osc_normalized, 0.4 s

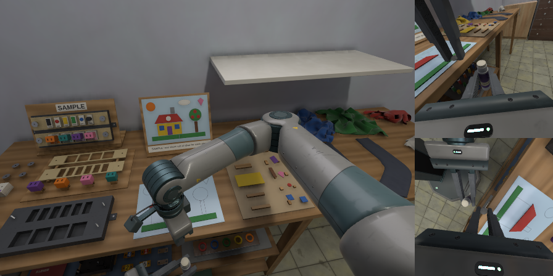R 377 22 848, -1 0 -100, 93 37 -1, 21. L 320 2 775, 42 -80 -42, -88 -47 0, 27. Base. Head -12 39. Camera 138 -16 1405, 76 -16 -63, -21 -98 0

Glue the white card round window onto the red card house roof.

[0.516, 0.109, -0.057, 0.003, -0.001, 0.013, 0.80, 0.000, 0.000, 0.000, 0.000, 0.000, 0.000, 0.99, 0.000, 0.000, 0.000, 0.000, 0.000]
